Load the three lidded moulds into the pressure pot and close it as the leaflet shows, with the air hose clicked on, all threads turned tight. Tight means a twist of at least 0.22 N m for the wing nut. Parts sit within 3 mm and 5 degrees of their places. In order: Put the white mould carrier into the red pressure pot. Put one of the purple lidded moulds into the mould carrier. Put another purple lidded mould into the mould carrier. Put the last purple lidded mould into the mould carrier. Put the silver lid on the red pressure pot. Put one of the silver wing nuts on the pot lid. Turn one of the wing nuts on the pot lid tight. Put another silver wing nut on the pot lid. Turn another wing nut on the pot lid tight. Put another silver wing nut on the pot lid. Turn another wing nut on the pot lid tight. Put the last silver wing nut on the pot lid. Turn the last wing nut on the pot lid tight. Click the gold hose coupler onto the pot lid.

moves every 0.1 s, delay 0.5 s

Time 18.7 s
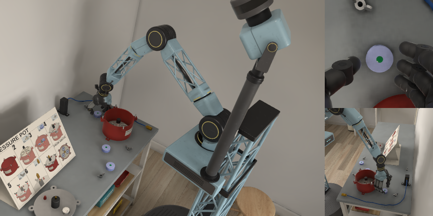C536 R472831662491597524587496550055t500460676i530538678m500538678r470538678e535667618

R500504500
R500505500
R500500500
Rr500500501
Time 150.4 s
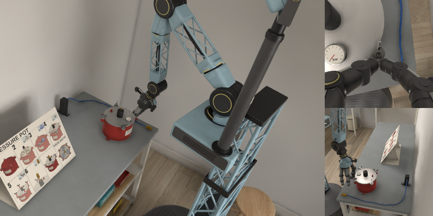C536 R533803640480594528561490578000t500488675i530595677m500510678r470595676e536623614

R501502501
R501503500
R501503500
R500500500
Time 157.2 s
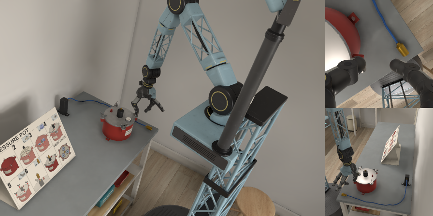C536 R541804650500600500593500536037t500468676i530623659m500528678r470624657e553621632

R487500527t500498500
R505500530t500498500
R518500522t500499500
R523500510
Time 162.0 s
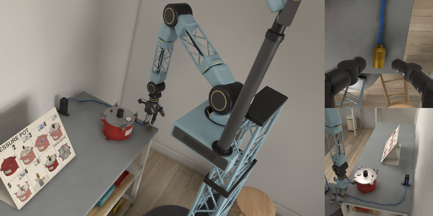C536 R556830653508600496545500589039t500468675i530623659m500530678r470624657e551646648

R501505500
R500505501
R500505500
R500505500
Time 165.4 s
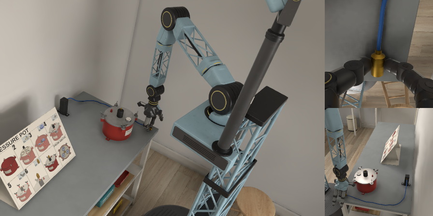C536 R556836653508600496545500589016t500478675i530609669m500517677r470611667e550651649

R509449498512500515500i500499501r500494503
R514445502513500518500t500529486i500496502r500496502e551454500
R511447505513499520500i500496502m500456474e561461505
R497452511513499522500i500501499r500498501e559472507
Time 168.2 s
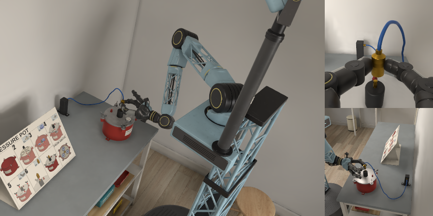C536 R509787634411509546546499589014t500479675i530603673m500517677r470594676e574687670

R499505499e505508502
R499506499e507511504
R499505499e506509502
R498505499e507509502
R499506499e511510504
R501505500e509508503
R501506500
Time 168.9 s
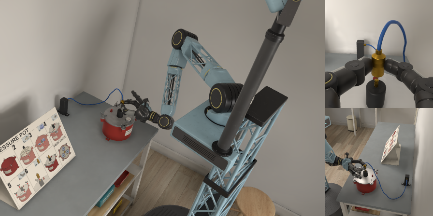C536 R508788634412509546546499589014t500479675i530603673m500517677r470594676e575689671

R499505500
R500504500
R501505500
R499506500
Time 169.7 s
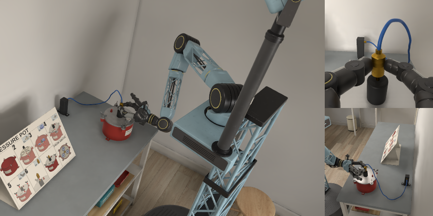C536 R508793634411509546546499589014t500479675i530603673m500517677r470594676e579695672

R499507501
R499508501
R499509500
R499508500
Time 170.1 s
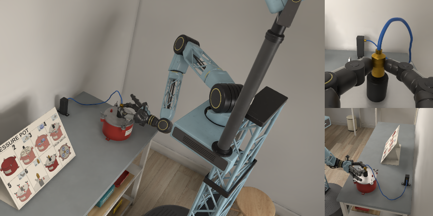C536 R508794634411508546546499589014t500480675i530603673m500517677r470594676e579697672

R499507500
R498508500
hold
hold
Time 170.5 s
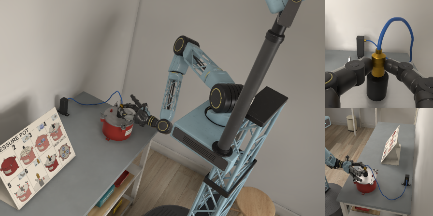C536 R508796634411508546546499589014t500480675i530603673m500517677r470594676e579699672

hold
R499503500
R500500500
R500498500
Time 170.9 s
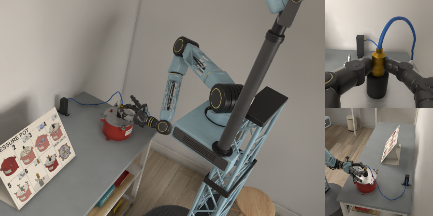C536 R508796634411507546546499589013t500480674i530603673m500517677r470594676e578699672

R500498500
R500498500
hold
hold
hold
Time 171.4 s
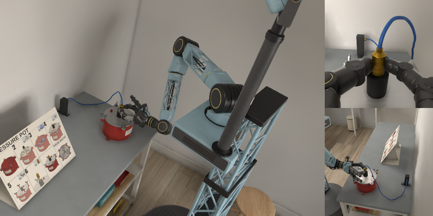C536 R508796634411508545546499589013t500480674i530603673m500517677r470594676e579698672

R500499500
R500501500t500521491i500504498m500465482
Rt500507497i500501499m500487495
Rt500499500i500499500m500500501
Ri500499501m500501500
Ri500496502
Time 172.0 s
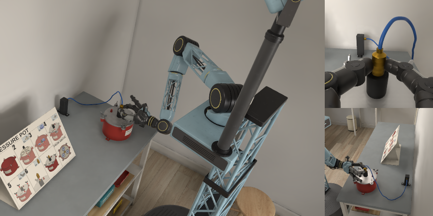C536 R508796634411509546546499589013t500480674i530603673m500517677r470594676e579698672

Rt500500499m500500499
Rt500497500i500501500m500503499r500504498
Rt500492501i500509495m500508500r500513494
Rt500486501i500516489m500513500r500520489
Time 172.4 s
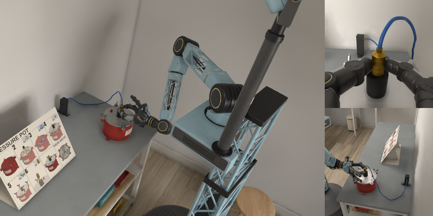C536 R508796634411509546546499589017t500478675i530603673m500519678r470594676e579698672

Rt500489501i500515489m500510500r500519488
Rt500494500i500513490m500505500r500514490
Rt500499500i500510492r500511491
R501500499t500498500i500506495m500503500r500508494
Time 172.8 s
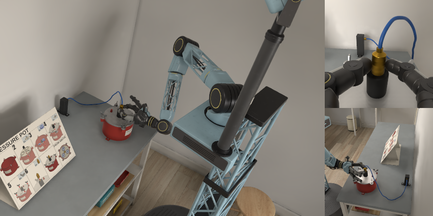C536 R508796634411509546546499589023t500476675i530605672m500522677r470599674e579698672

R508498495t500494500i500503497m500506500e513506503
R515495491t500491500i500502498m500509500r500503498e531512507
R520490490t500489500m500511500e545512510
R521484489t500488500i500504497m500512500e553509510
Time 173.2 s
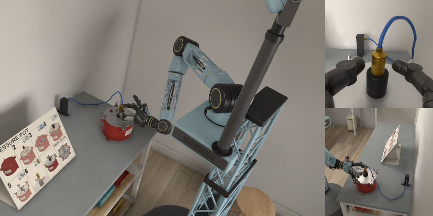C536 R508796634411509546546499589042t500466675i530621660m500531678r470619662e579698672

R516472491t500488500m500511500e547495508
R512461493i500502498e530478505
R509458495r500502498e515467503
R508461495
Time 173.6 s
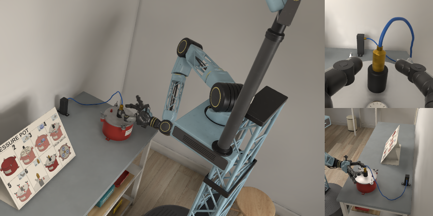C536 R514794631412509546546499589057t500459675i530622659m500539678r470624657e590702675

R507469496
R504478498
R501488499
hold
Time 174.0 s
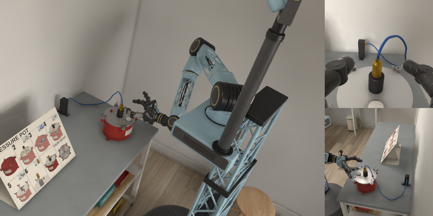C536 R520779628412509546546499589078t500448675i530625657m500550678r470623658e604695678

hold
hold
hold
hold
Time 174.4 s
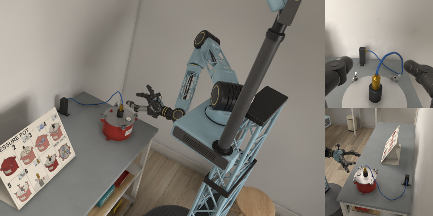C536 R522769627411509546546499589079t500447675i530625657m500550678r470623659e606686678

hold
hold
hold
hold
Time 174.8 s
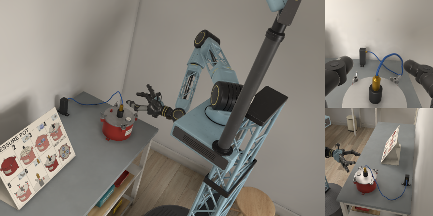C536 R522769627411509546546499589079t500447675i530625657m500550678r470623659e606686678

hold
hold
hold
hold
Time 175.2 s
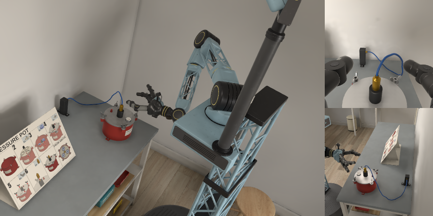C536 R522769627411509546546499589079t500447675i530625657m500550678r470623659e606686678

hold
hold
hold
hold
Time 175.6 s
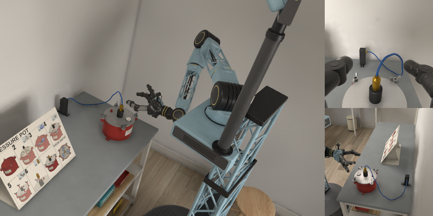C536 R522769627411509546546499589079t500447675i530625657m500550678r470623659e606686678

done
